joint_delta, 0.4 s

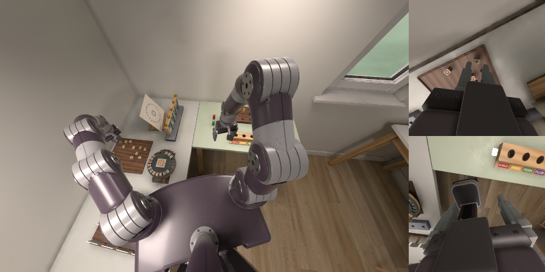R joints 4 6 36 112 0 25 -4, 358 -207 1009, 0 0 -100, 0 -100 0, 94. L joints 25 73 8 53 -3 36 11, 574 441 865, 14 10 -98, 57 -82 0, 26. Torso joints 788. Base. Camera 9 -15 1649, 50 -12 -86, -23 -97 0

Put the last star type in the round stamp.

L501553495461500491500500 B500500500
